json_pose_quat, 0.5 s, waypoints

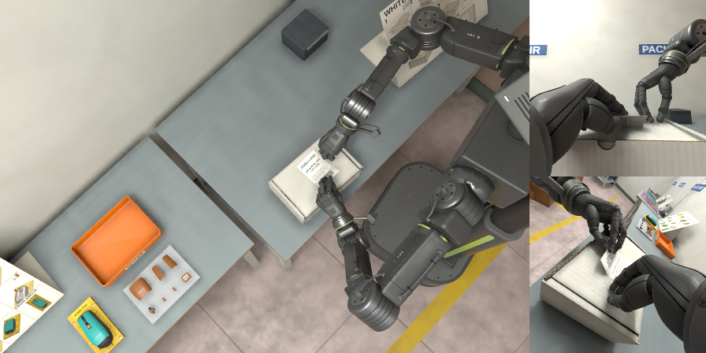R 411 181 94, -4 2 -100, 24 97 1, 6, tips 13 30 104, 18 48 105, 3 49 105, -11 49 102, -23 51 92. L 379 259 103, 59 -72 -37, -68 -20 -70, 0, tips 11 -33 104, 19 -40 105, 5 -44 105, -8 -36 47, -18 -35 43. Base. Camera 234 636 1540, 21 -19 -96, -81 -58 -7
{"right": {"position": [0.411, 0.181, 0.094], "rotation": [0.023, -0.119, -0.993, -0.005], "gripper": 0.006, "thumb": [0.013, 0.030, 0.104], "index": [0.018, 0.048, 0.105], "middle": [0.003, 0.049, 0.105], "ring": [-0.011, 0.049, 0.102], "little": [-0.023, 0.051, 0.092]}, "left": {"position": [0.379, 0.259, 0.103], "rotation": [0.008, 0.535, -0.631, 0.562], "gripper": 0.000, "thumb": [0.011, -0.033, 0.104], "index": [0.019, -0.040, 0.105], "middle": [0.005, -0.044, 0.105], "ring": [-0.008, -0.036, 0.047], "little": [-0.018, -0.035, 0.043]}, "base": [0.000, 0.000, 0.000]}

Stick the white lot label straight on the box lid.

{"right": {"position": [0.411, 0.180, 0.091], "rotation": [0.025, -0.120, -0.992, -0.002], "middle": [0.003, 0.049, 0.106]}, "left": {"position": [0.385, 0.258, 0.110], "thumb": [0.014, -0.046, 0.099], "index": [0.018, -0.034, 0.103], "middle": [0.005, -0.039, 0.103]}}
